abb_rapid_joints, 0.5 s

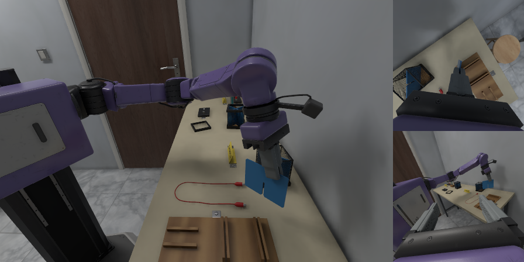R joints 149 104 43 132 2 -68 133, 352 -173 301, 2 100 -7, 100 -3 -4, 94. L joints 84 47 114 72 40 110 -24, 655 338 165, 29 -5 -96, -16 -99 0, 2. Torso joints 663. Base. Camera 749 7 444, -60 65 -47, 76 64 -9
T_ROB_R: MoveAbsJ [148.7,104.1,43.2,132.2,1.7,-68.4,133.1], vmax, fine, tool0;
T_ROB_R: g_MoveTo 94.0;
T_ROB_L: MoveAbsJ [84.3,47.3,113.9,71.6,40.3,110.4,-23.6], vmax, fine, tool0;
T_ROB_L: g_MoveTo 1.9;
Set_torso [663.1];
Set_base [0.0,0.0,0.0];

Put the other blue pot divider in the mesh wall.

T_ROB_L: MoveAbsJ [87.4,50.2,112.0,72.1,33.2,116.3,-4.6], vmax, fine, tool0;
T_ROB_L: g_MoveTo 2.9;
Set_base [-0.1,0.0,0.0];
